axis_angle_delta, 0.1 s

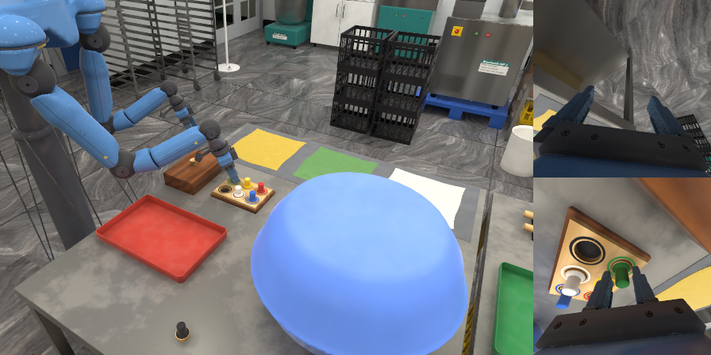R 616 -69 46, 33 9 -94, -26 96 0, 36. L 387 331 34, 37 6 -93, -17 98 0, 94. Base. Camera 749 -1204 846, -1 82 -58, 100 1 1

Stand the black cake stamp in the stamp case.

right position: 0.0 0.0 1.5
left position: 0.0 0.0 0.0
